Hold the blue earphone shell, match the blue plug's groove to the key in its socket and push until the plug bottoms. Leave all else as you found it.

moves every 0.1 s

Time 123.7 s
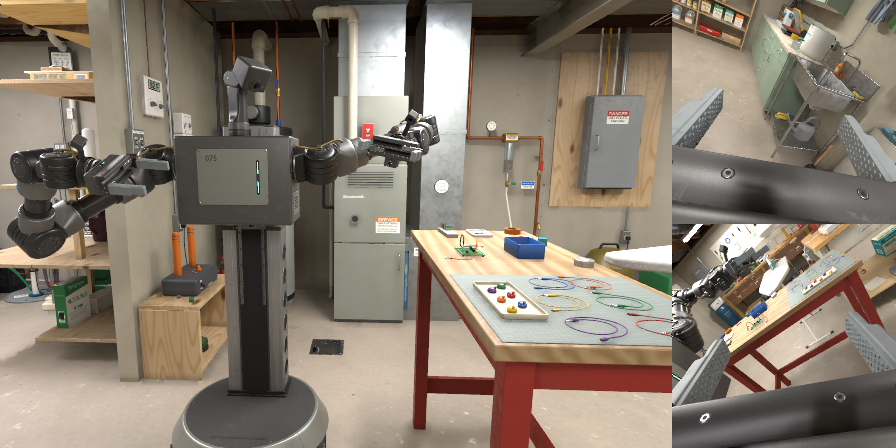C510 R403512485600507496494541409110e305551521 L530497486468507405407479530110e576479609

L500500500500500500460
L505504498501500499460
L512510494504501497460
L522519488507502495500
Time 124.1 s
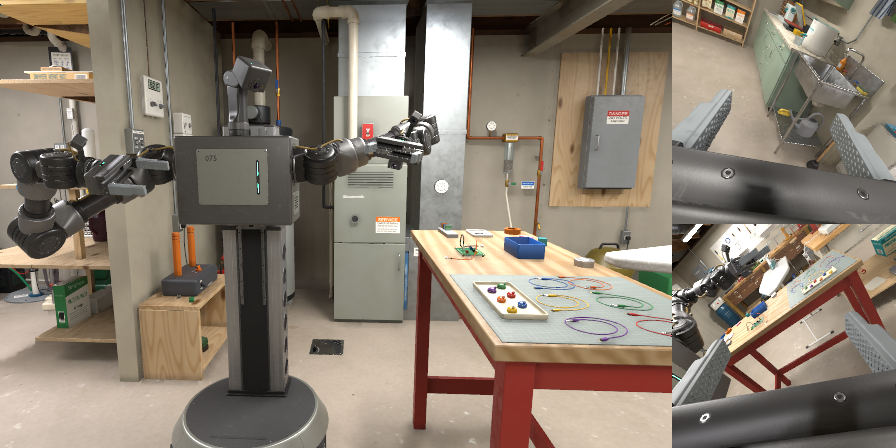C510 R403512485600507496494541409110e305551521 L533500485468511406407481530088e576479609

L531527483509502494460
L537533481510503493460
L540535480512503492464
L540536480512503491500
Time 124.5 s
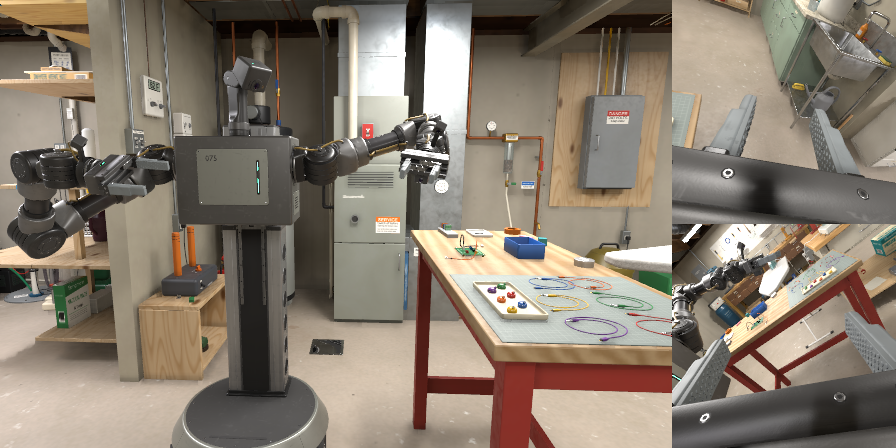C510 R403512485600507496494541409110e305551521 L548513477466528410406486531045e578479602

L540535480512502491500
L540536480512503491500
L540535479512503492500
L540536479512503492500
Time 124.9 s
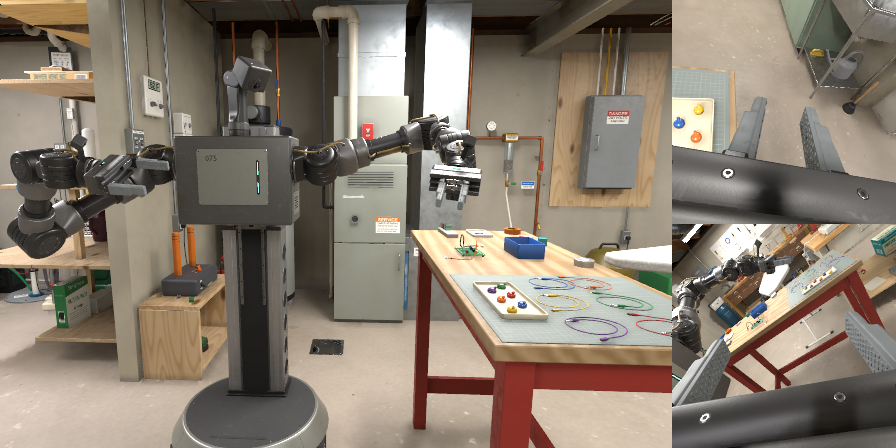C510 R403512485600507496494541409110e305551521 L564527469466546418406491534034e581481590

L539536480511502492500
L538536481510502492500
L538537481510502492500
L531531485508501494500
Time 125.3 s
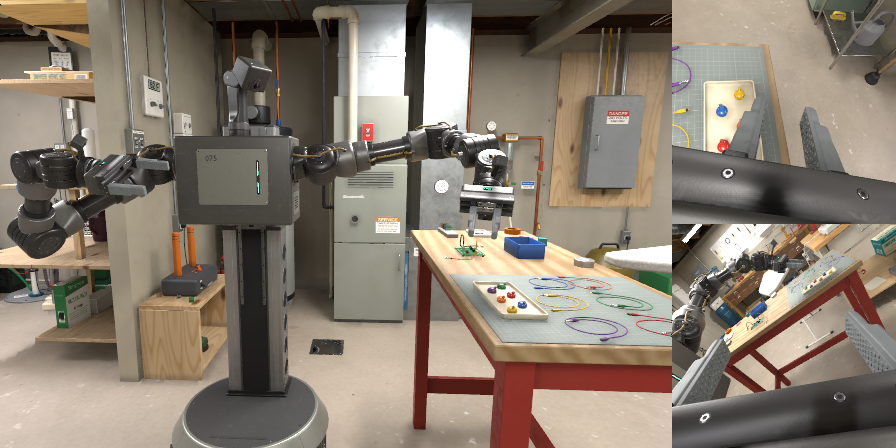C510 R403512485600507496494541409110e305551521 L579542461469560427407496537034e584488576

L519520491505500496500
L511510495
L507507496501500498500
L507508496502500499500
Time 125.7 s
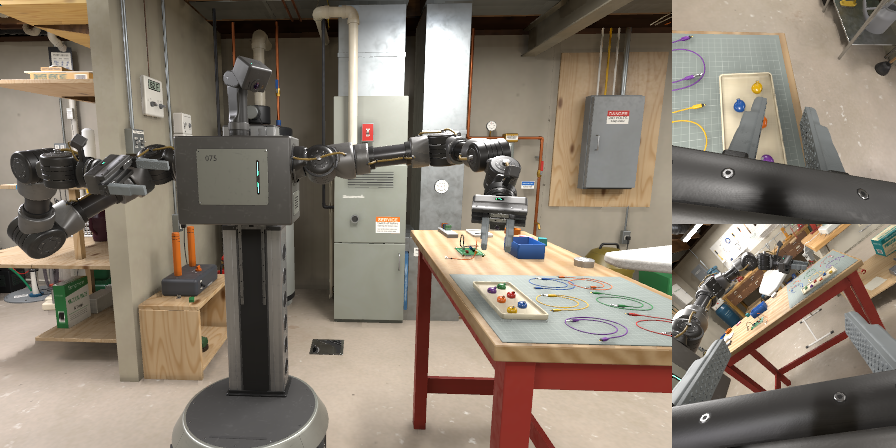C510 R403512485600507496494541409110e305551521 L584547459470564429407498537034e585494570

L508509495502500499500e501518490
L509509496502500499500e501521490
L510509498e501508494
L509509498502500498500e498491491
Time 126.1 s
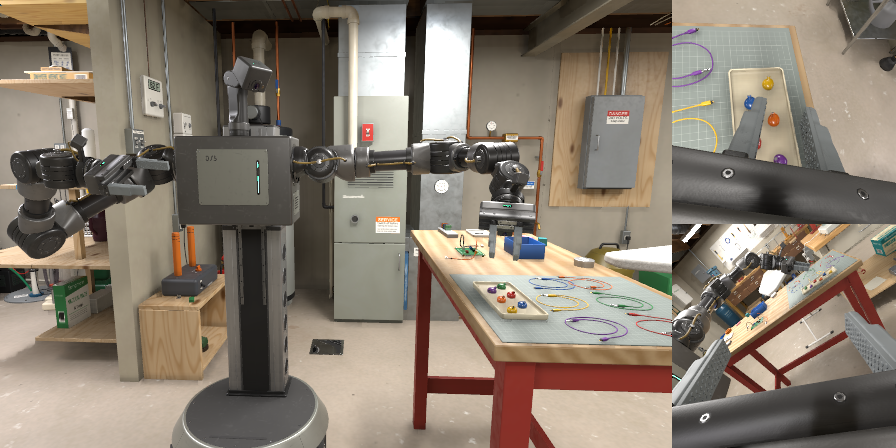C510 R403512485600507496494541409110e305551521 L588551457471566430407498537034e585500566

L509512495502501498500e496479486
L511516492502501498500e495479482
L515521491502501498500e493481476
L516521491502500498500e493488475
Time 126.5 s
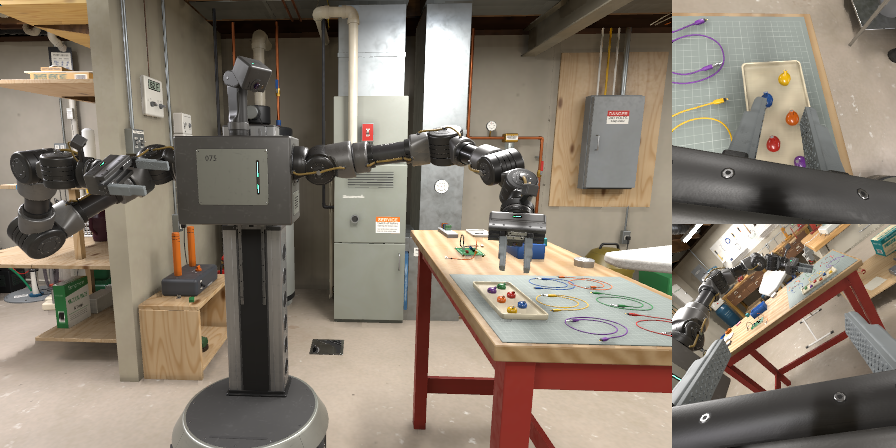C510 R403512485600507496494541409110e305551521 L593558454472569433408499538034e583492559

L515520493502500498500
L514517494502500498500
L509511496
hold
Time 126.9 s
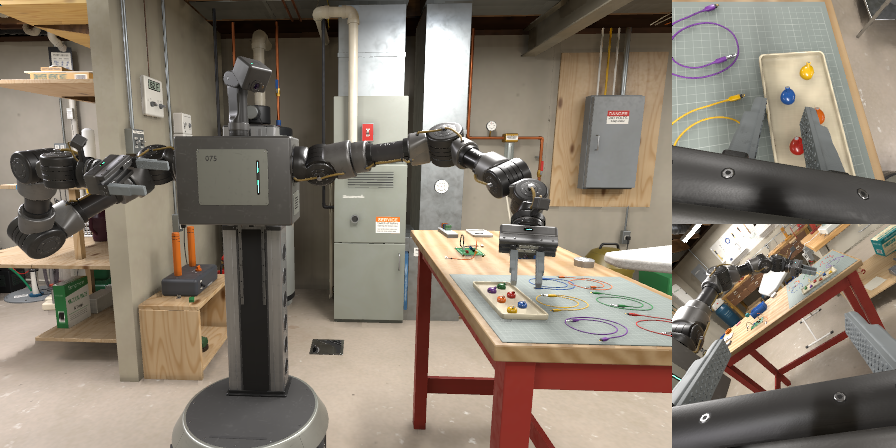C510 R403512485600507496494541409110e305551521 L597564452473571435408500538034e581492550

L500500500500500500500
hold
hold
L494504491500500500492
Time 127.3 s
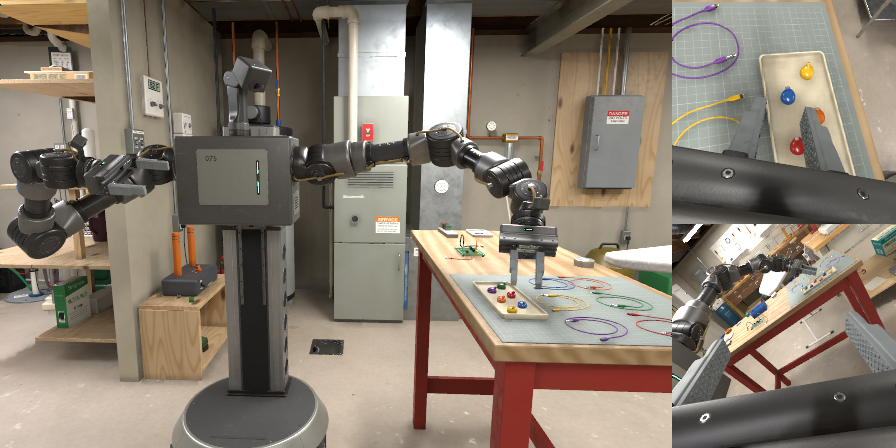C510 R403512485600507496494541409110e305551521 L597563452473571435408500538034e581492550

L489508482500501500500
L487513480
L490515484500500500496
L494514492
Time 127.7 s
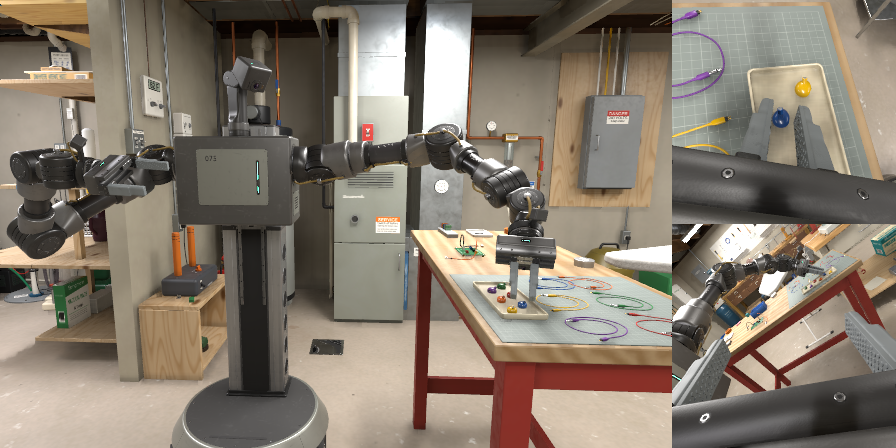C510 R403512485600507496494541409110e305551521 L593569444472571435408500539022e578493543

L498511498
L500506501
hold
hold
L500499500500500500492
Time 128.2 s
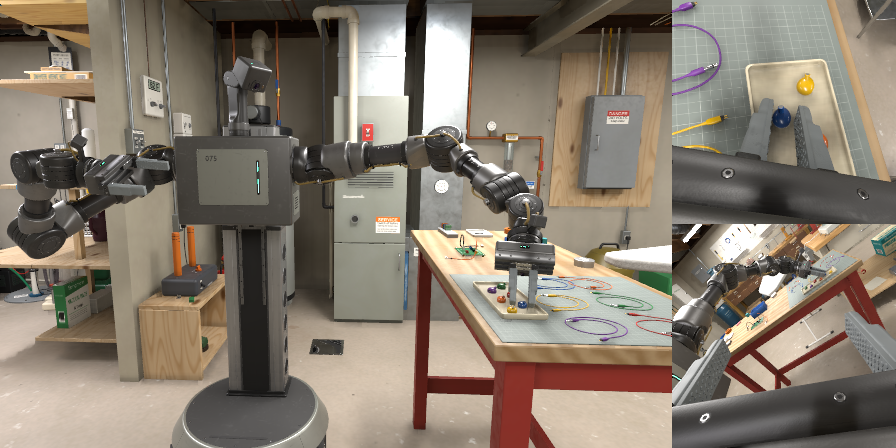C510 R403512485600507496494541409110e305551521 L593571444473571435408500539022e578495542

L500500500
hold
hold
L500499500500501500493
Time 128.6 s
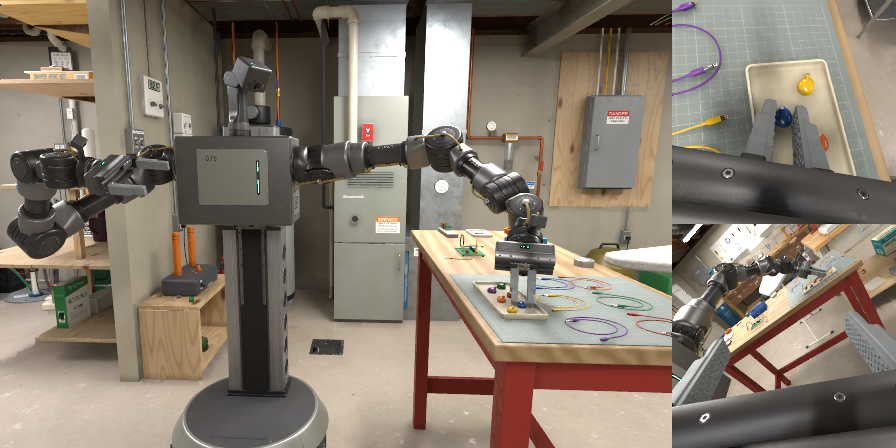C510 R403512485600507496494541409110e305551521 L593571444473571435408500539017e578495542

hold
L500499500500500500493
L500497500
L500493500
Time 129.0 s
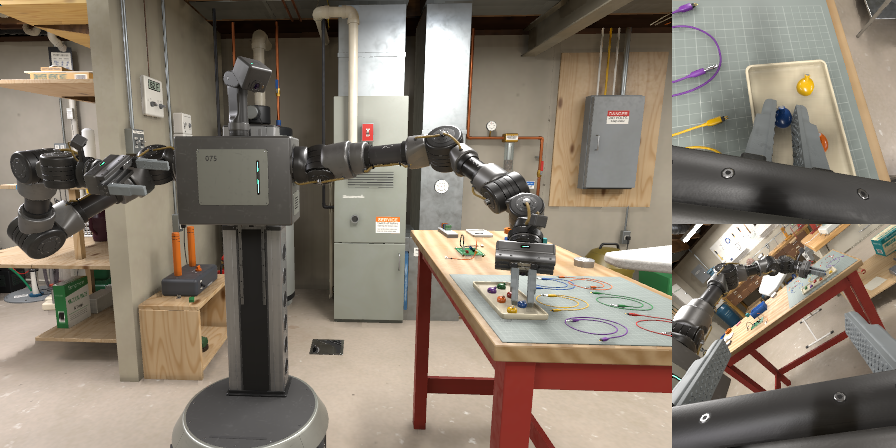C510 R403512485600507496494541409110e305551521 L593571444472571435408500539016e578495542

L500487500
L499485500
L499485500
L500488500
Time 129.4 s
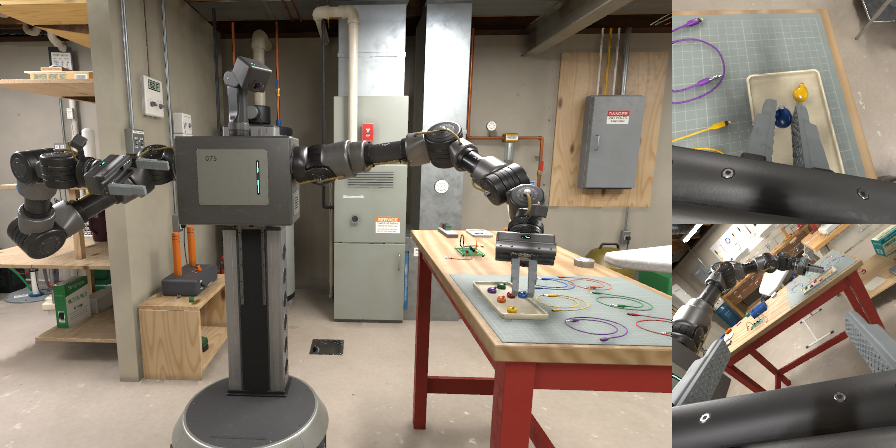C510 R403512485600507496494541409110e305551521 L593565444472571435408500539016e578492543

L500493500
L500497500
hold
hold
hold
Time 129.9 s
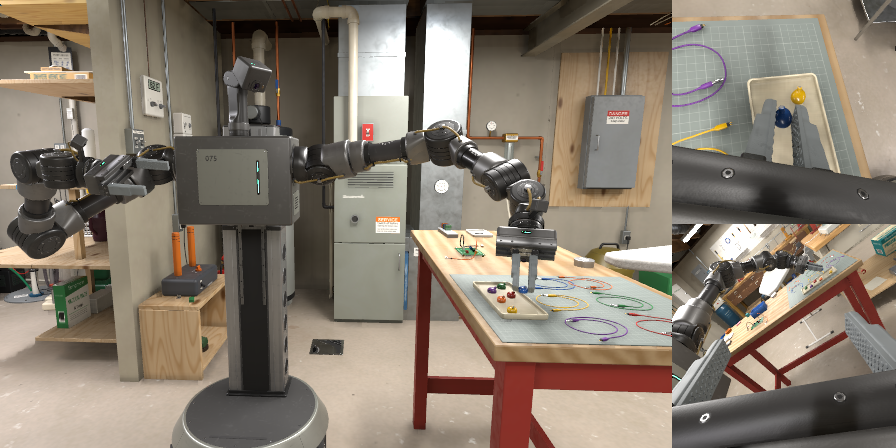C510 R403512485600507496494541409110e305551521 L593564444472571435408500539016e578491543

R507501500499500500460 L493495504501499504500
R515503500498500500460 L485489507502499509500
R526506500497500500460 L477482511504498514500
R535509499496500500460 L472479513505497517500
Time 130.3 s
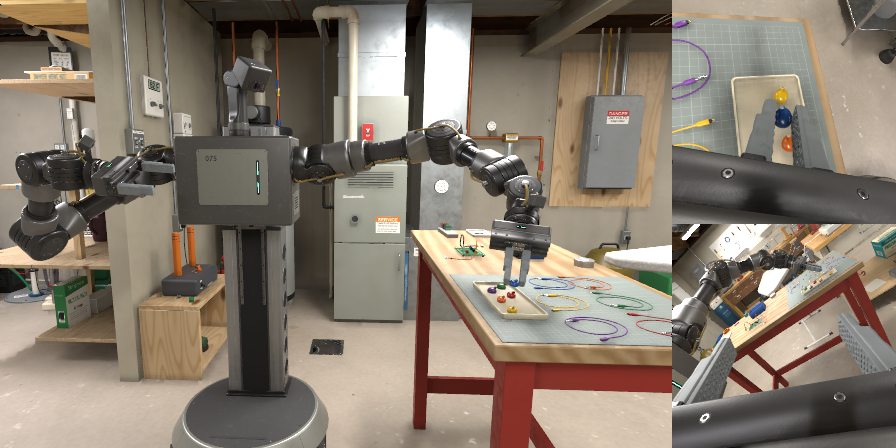C510 R408513485600507496494539408091e309553519 L588560447466569436408489537016e579490547

R544511499495501500460 L469478514505497518500
R550512499495501500460 L468480515506498519500
R552513499495501500472 L469482515506498519500
R552513498494501500500 L469483515506497519500
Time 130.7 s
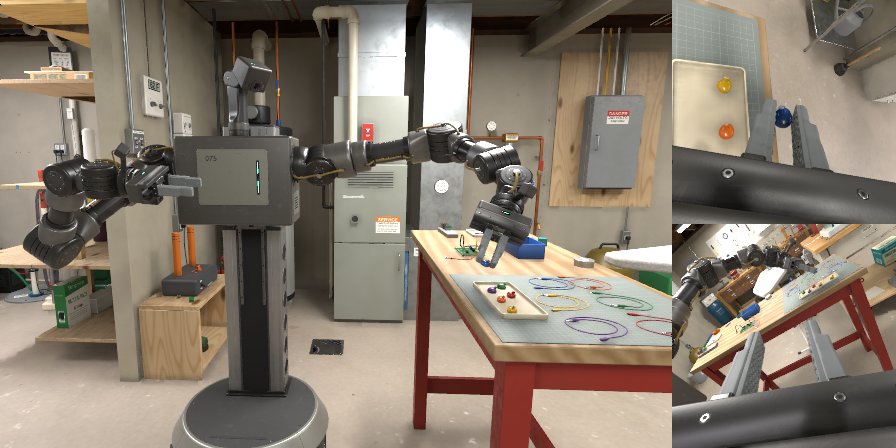C510 R428518484600507495493533406034e323557513 L575552452452564440412464532016e581490555

R551513498494501500500 L468485515505497519500e508522521
R552513498494501500500 L468486515505497520500
R552513499494500500500 L469488516505497520500
R552513498494500500500 L469489515506497519500
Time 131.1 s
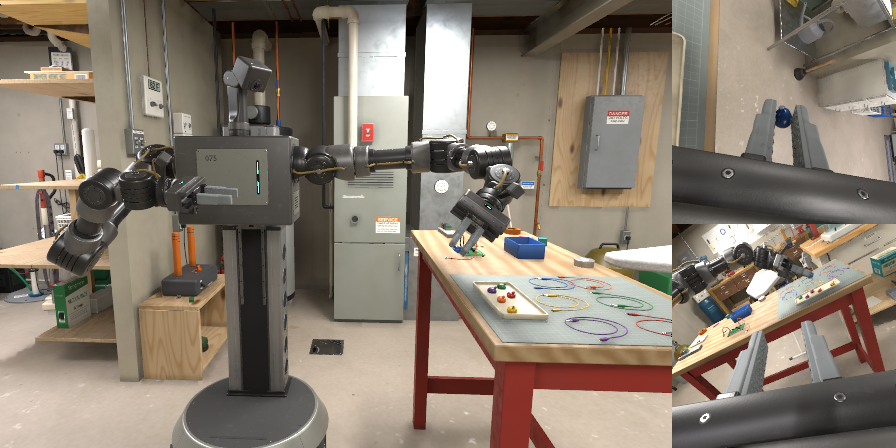C510 R449523483600506495493525403034e340561509 L563546458439553441424439524016e584501563

R552513498494501500500e546511499 L468490515506498519500
R552514498494501500500 L467491515505498519500
R552513499495501500500 L468493516505498519500
R552513498495501499500 L469494516505497519500
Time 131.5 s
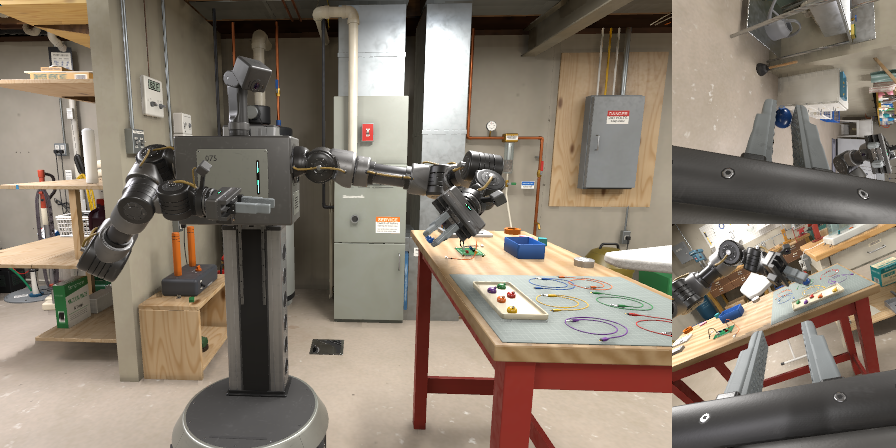C510 R470528483600506494493517402034e358564508 L550542464429540442442420516016e584522567

R552513498494501499500 L469495516506497519500
R551513498494501500500 L469496515506497519500
R552513498494501500500 L468496515505497519500
R551513498494501500500 L468496515505497519500
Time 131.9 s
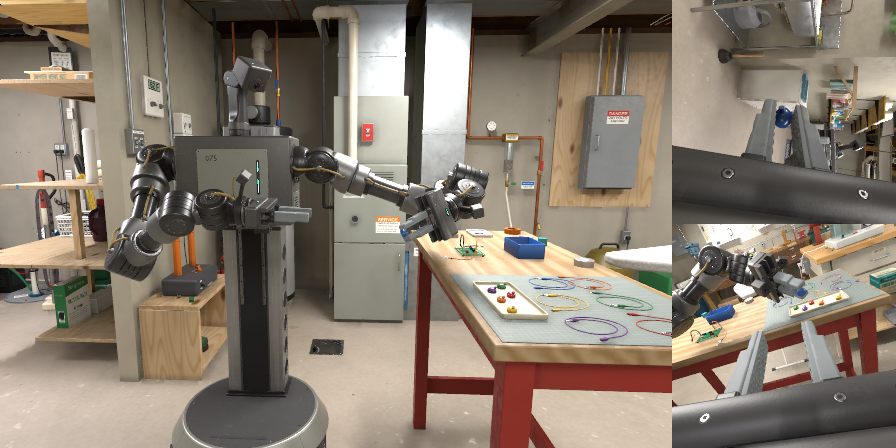C510 R491533482600504493493509401034e374564510 L537541470423525441464407507016e579541571

R549513498494501500500e539497508 L467496516505497519500
R543511498495501500500 L468496515505497519500
R533509499497501500500 L470496514504498518500
R523506499498501500500 L473496513504498516500
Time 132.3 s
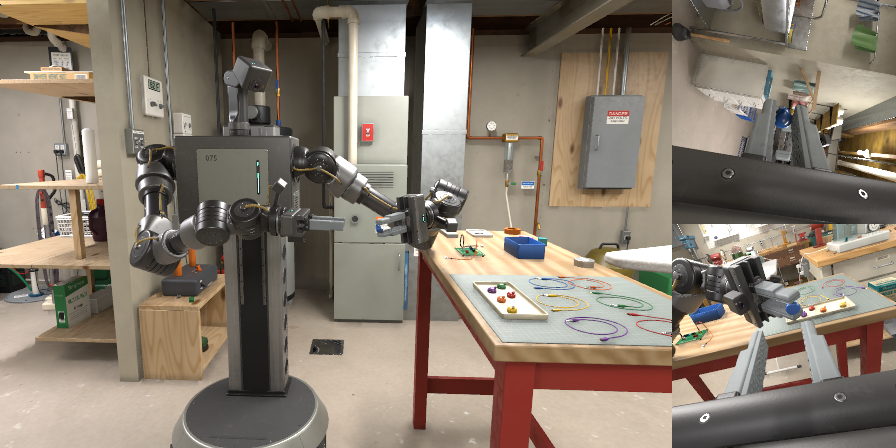C510 R508538482600504492492502400034e388562512 L525539476422510439488401499016e570559575

R499500500500500500500 L500500500500500500500
L501500500
hold
L500500500
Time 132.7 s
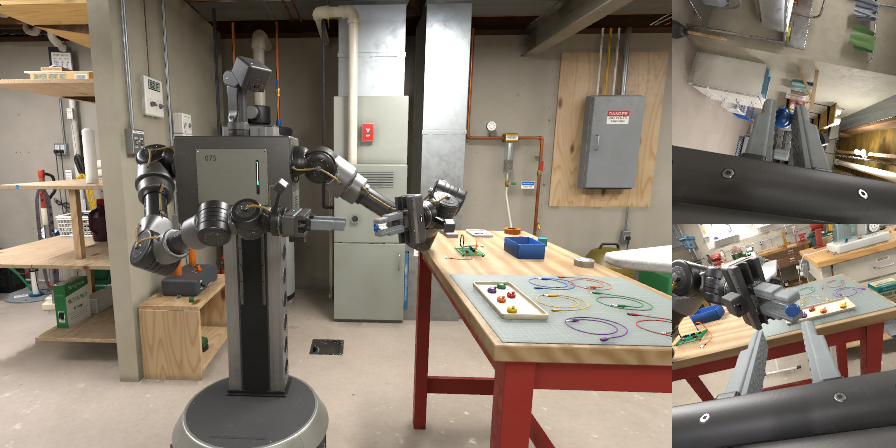C510 R508538482600504492492502400034e388562512 L525539476421510439488401499016e570559575

hold
hold
Le505492506
Le512481513
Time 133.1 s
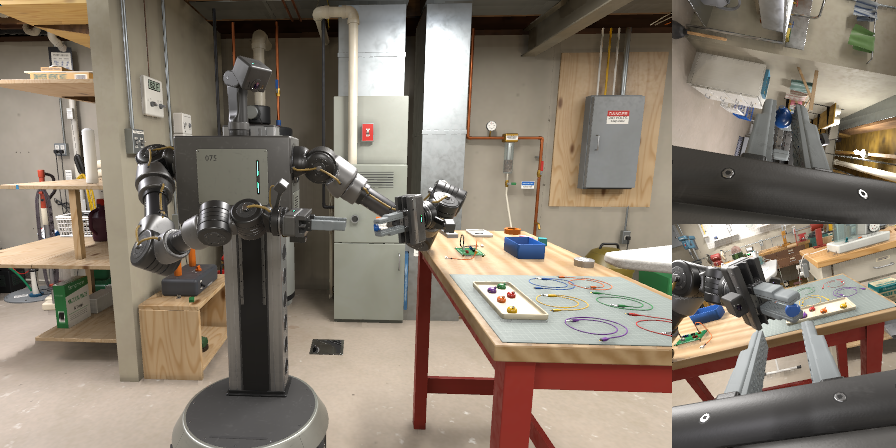C510 R508538481600504492492502400034e388562512 L525539476422510439488401499016e571558576

L500499501e515473517
Le515471516
Le514470514
Le513470511
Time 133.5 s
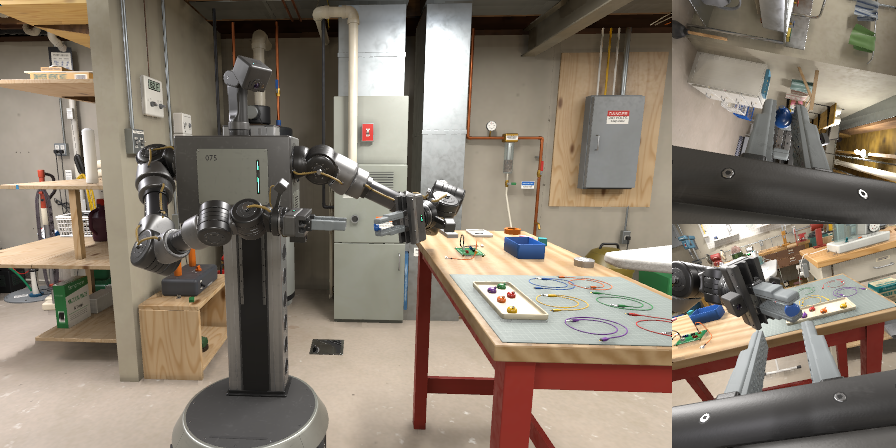C510 R508538482600504492492502400034e388562512 L525539476421510439488401499016e577546582

Le512469509
Le511469507
Le510470505
Le509470503
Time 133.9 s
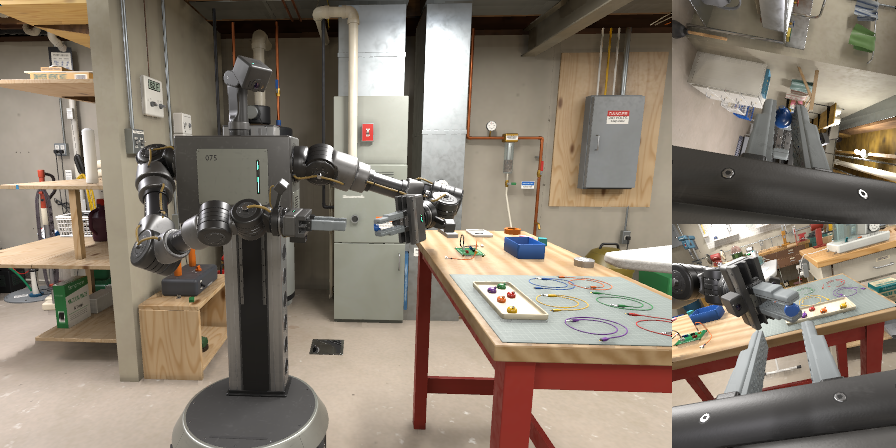C510 R508538482600504492492502400034e388562512 L525539476421510439488401499016e581534585

Le507473501
Le505478499
hold
hold
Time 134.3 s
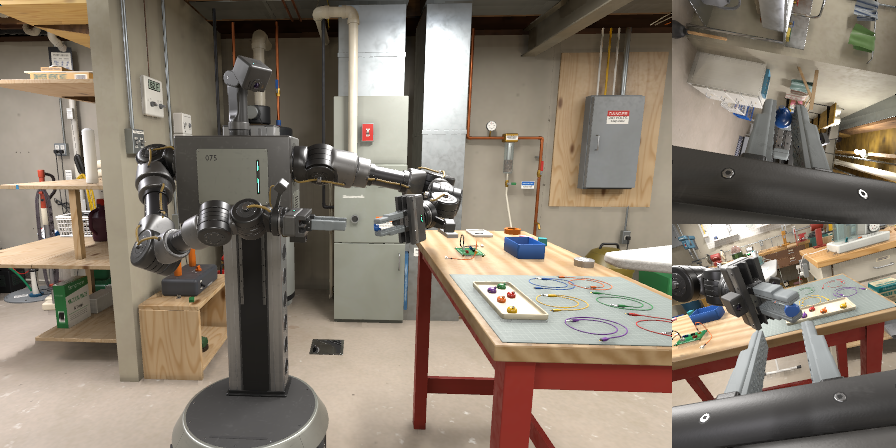C510 R508538482600504492492502400034e388562512 L525539476421510439488401499016e583525585

hold
Re498498497
Re490491489
Re484483482
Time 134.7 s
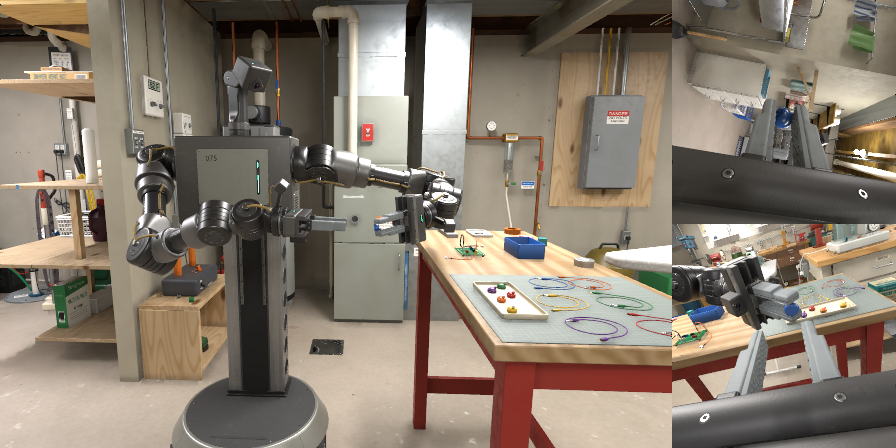C510 R508538482600504492492502400034e387560510 L525539476422510439488401499016e583525585

Re482477479
Re483475480
Re485473481
R501500500500500500494e489473483
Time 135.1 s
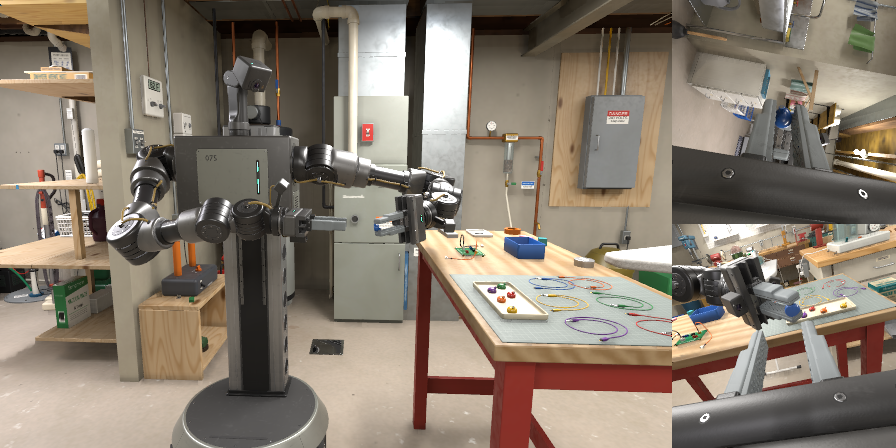C510 R508538482600504492492502400034e380551502 L525539476422510439488401499016e583525585

R508502498500501498500e500481490
R517504496499502495500e513495501
R526506494498503493500
R530506492498504492500
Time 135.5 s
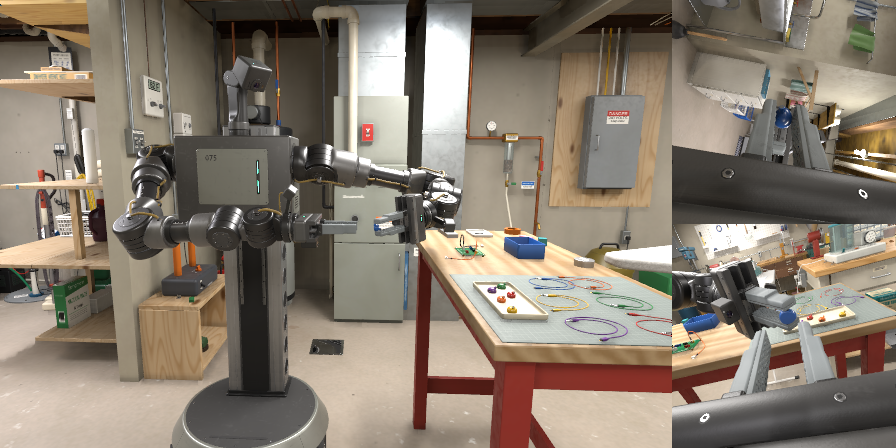C510 R516540479599497489490501401028e384547501 L525539476422510439488401499016e583525585

R527504493498503493500
R521502496499502496500
R514500498
R510499499
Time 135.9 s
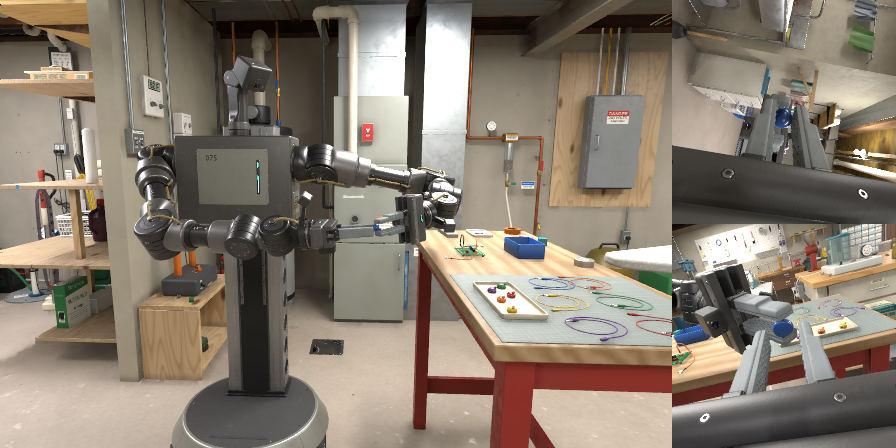C510 R524540478599492487487501401028e394548505 L525539476422510439488401499016e583525585

R506499499
hold
hold
hold
R499500500500500499472
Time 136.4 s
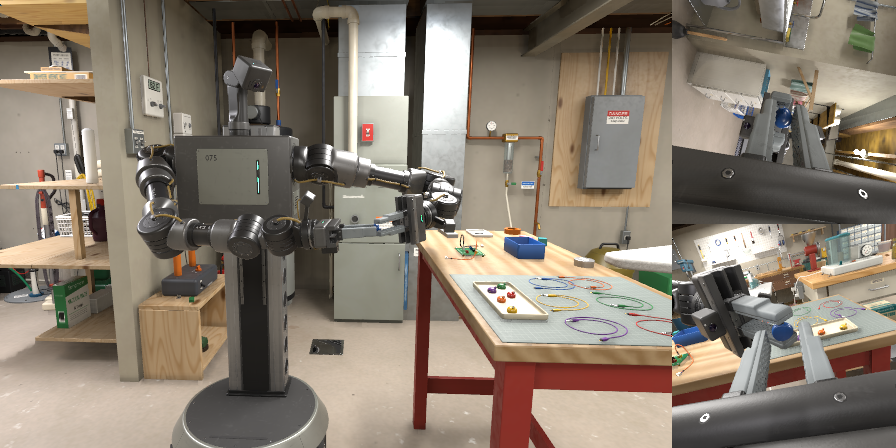C510 R525540478599492487487501401028e396548506 L525539476421510439488401499016e583525585

R500500500
R500500500500500500500
hold
hold
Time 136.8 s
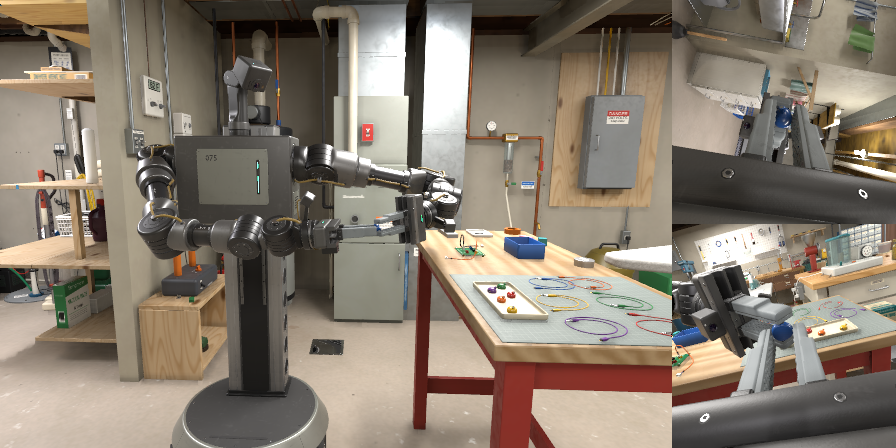C510 R525540478599491487487501401019e396548506 L525539476422510439488401499016e583525585

hold
L499500500500500500510
hold
hold
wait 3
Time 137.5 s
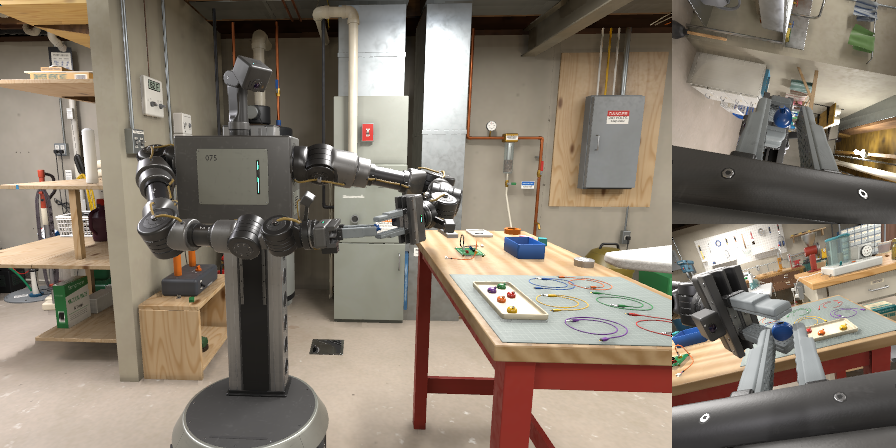C510 R525540478599491487487501401019e396548506 L525539476422510439488401499026e583525585

L506499500
L519497500e499504503
L532498502502498497500e498506507
L540499504504495492500e498505510
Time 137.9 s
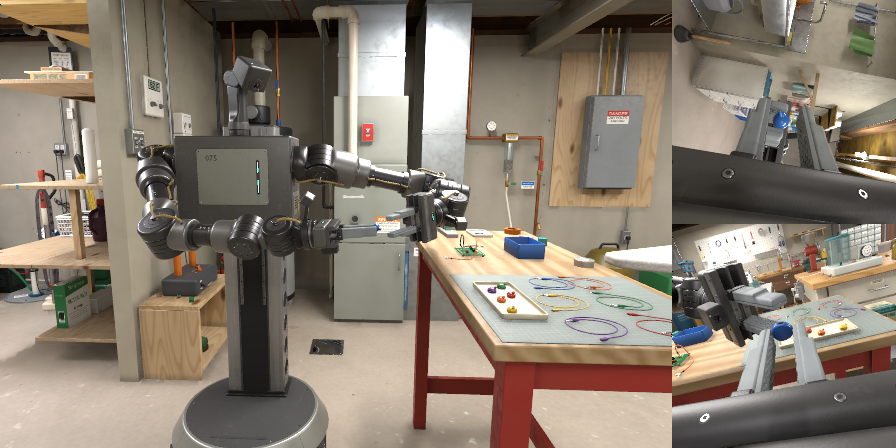C510 R525540477599491487487501401019e396548506 L534539477423513438485401497026e583527587

L541502505505492488500e498504510
L538504506506491486500e498505507
L535506506507490485500
L533506507508490484500e500497504
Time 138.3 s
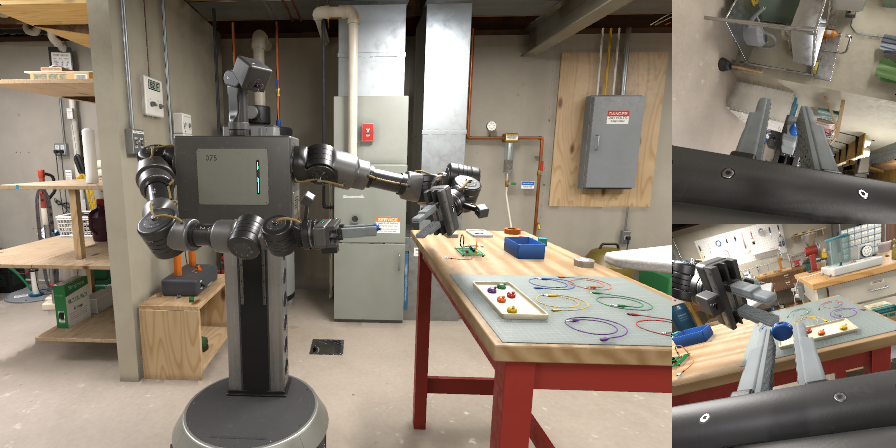C510 R525540478599491487487501401019e396548506 L549540479436532430468406486026e582528590

L532507507508490484500e501496501
L532506507508490484500e501497499
L533506506508490484500e501497497
L533506506507490484500e501497496
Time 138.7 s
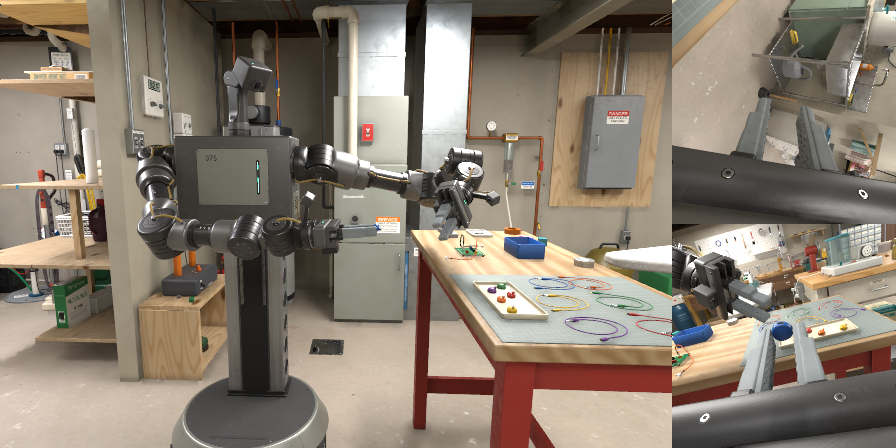C510 R525540478599491487487501401019e396548506 L562543482454551427452417472026e582527591

L533506506507489484500
L533506507508489484500
L533506507508489484500
L532505506508490484500
